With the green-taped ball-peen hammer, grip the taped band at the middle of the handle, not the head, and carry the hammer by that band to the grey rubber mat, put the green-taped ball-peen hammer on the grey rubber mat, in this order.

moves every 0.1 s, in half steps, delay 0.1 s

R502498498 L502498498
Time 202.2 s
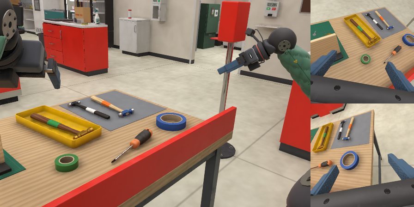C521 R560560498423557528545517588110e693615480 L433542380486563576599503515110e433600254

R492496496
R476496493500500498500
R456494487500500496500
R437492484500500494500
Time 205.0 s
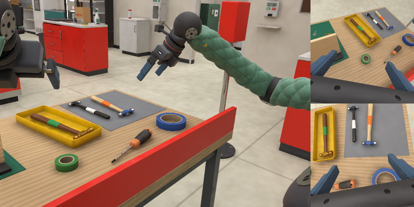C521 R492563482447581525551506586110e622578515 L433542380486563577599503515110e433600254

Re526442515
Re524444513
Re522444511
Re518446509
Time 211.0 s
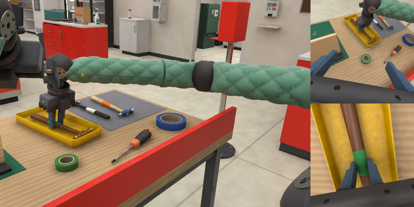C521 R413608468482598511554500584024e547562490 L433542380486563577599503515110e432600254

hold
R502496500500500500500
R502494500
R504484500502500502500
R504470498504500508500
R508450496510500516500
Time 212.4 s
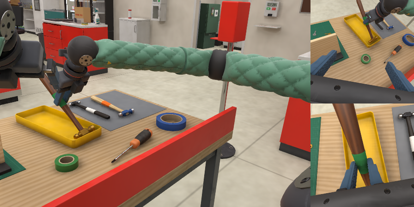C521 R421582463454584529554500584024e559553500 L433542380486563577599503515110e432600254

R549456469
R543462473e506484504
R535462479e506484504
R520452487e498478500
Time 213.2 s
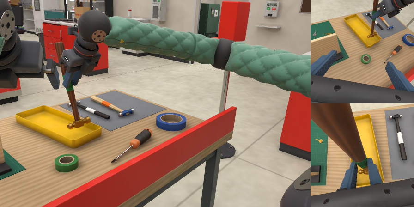C521 R431564456455585529554500584023e563543502 L433542380486563577599503515110e432600254

hold
hold
R504496502
R506496502
R514494510
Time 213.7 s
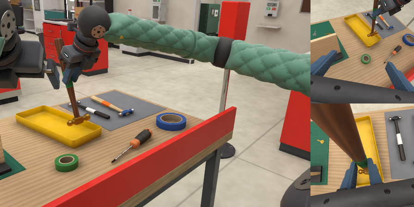C521 R431563457455584529554500584023e563542502 L433542380486563577599503515110e432600254

R525494521
R541496539
R556498554
R568496566
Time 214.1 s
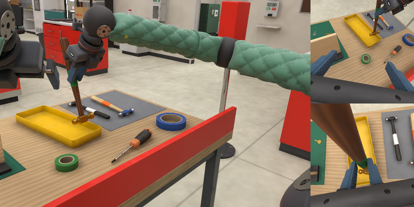C521 R437563462455584529554500584023e572544507 L433542380486563577599503515110e432600254

R574496574
R576496576
R578498578e589506529
R576496574498500498500
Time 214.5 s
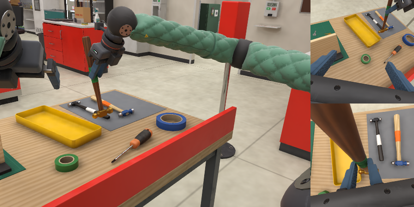C521 R449563476455584529554500584023e585545512 L433542380486563577599503515110e432600254

R578496576498502496500
R578498578494506492500
R578496578492510490500
R578496578490512488500
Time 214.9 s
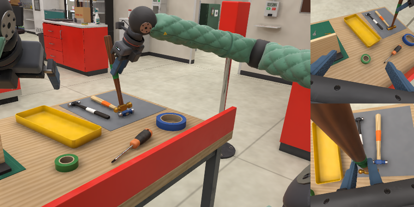C521 R465563491458586528555500583023e603545517 L433542380486563577599503515110e433599253

R578496576490512486500
R580496576490512486500
R576498572492512486500e548494505
R566506566492510488500e540496503
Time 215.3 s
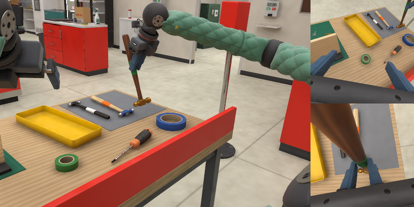C521 R482564509469592524563501578023e621545519 L433542380486563577599503515110e433599253

R554516556494506490500
R531532539496504494500
R509544524
R487542520
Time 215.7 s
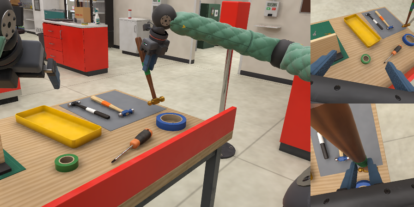C521 R491569520476595521566500575023e627547520 L433542380486563576599503515110e432600254

R475534527
R463526533
R457522537
R455528539
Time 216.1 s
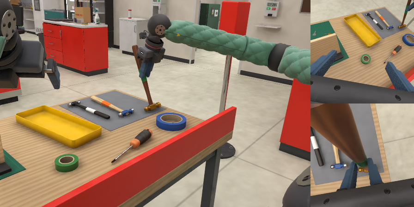C521 R486576525476595521566500575023e623549520 L433542380486563576599503515110e432600254

R459532537
R463538533500500500500
R467542531498500498500
R469548529496500496500
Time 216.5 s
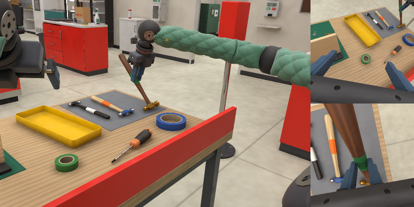C521 R476584533477595521566500575023e613552518 L433542380486563576599503515110e432600254

R473552525496500496500
R479554521496500496500
R484558516496502494500e458520491
R488560512494502492500
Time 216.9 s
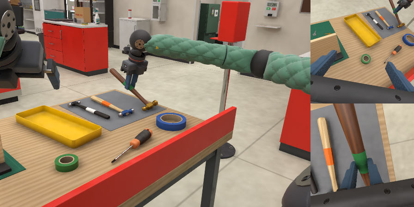C521 R470595539480596517566500575023e606556517 L433542380486563576599503515110e432600254

R492556508494500494500
R496546504496500496500
R500532500
R502514500
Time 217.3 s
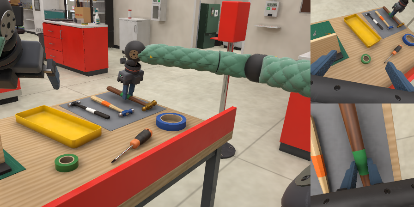C521 R468606540484598514566500575023e603559516 L433542380486563576599503515110e432600254

R504502500500500500500
hold
hold
R502500500500500500527
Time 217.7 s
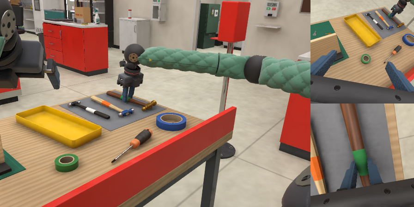C521 R468608540484598514566500575023e602560516 L433542380486563577599503515110e433600253

hold
hold
hold
R504492498
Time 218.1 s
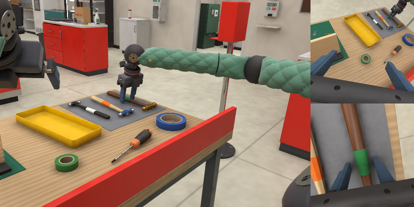C521 R468608540484598514566500575050e602560516 L433542380486563576599503515110e432600254

R508470494
R514442490504500504500
R520416485512500514500
R523402479519500521500
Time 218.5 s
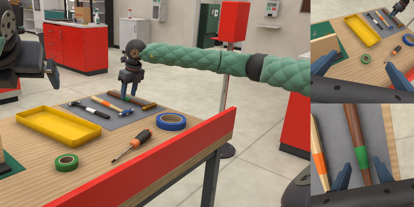C521 R470599539481597518566500575050e607557517 L433542380486563577599503515110e432600254

R529402477523500527500
R531406473525500527500
R529424475521500523500
R523442479512500516500
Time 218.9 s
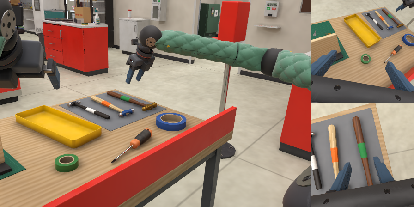C521 R475582534465588531566500575050e618553519 L433542380486563577599503515110e433600253

R516466488506500508500
hold
hold
hold
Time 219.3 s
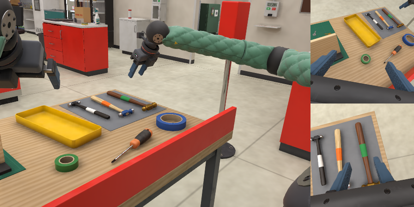C521 R477576532461585535566500575050e623552519 L433542380486563576599503515110e432600254

hold
hold
R502496500
hold
